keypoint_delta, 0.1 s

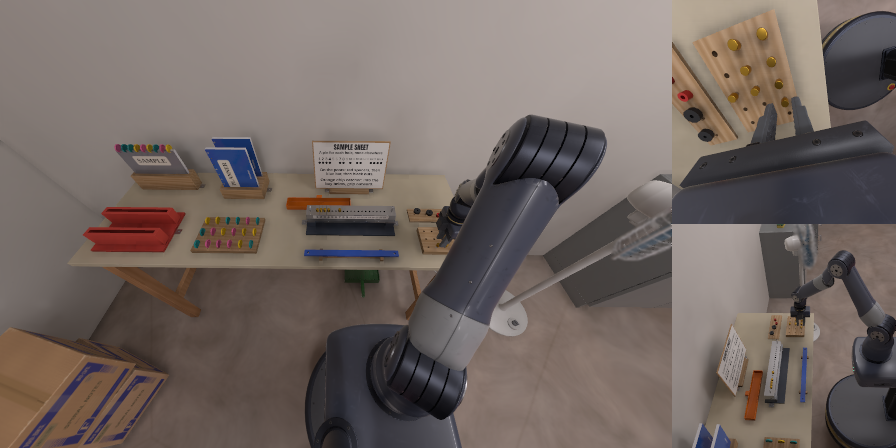R 374 659 441, 0 100 0, -1 0 -100, 24. Base. Head 0 52. Camera 723, 0 79 62, 100 0 0

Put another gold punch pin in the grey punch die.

R500512499500501497500501506 B500500500 E499500
